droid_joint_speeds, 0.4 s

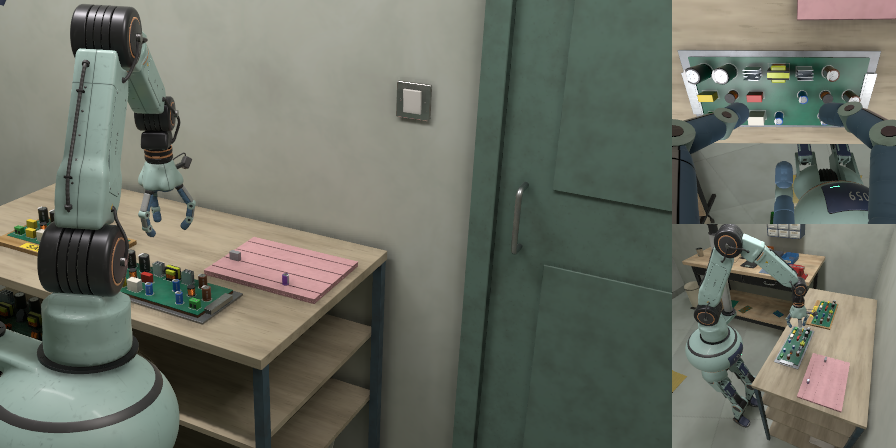R joints -24 18 111 -3 45 147, 407 186 168, 1 1 -100, -50 -86 -1, 69, tips 0 -43 147, 37 21 146, -37 21 147. Torso joints 307. Base. Camera -924 -955 918, 81 43 -40, 47 -88 1

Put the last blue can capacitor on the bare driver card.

[-0.03, 0.03, -0.06, 0.00, 0.03, 0.03, 0.51, 0.000, 0.000, 0.000, 0.000, 0.000, 0.000, 0.000, 0.000, 0.000, 0.000, 0.000, 0.000, 0.000]
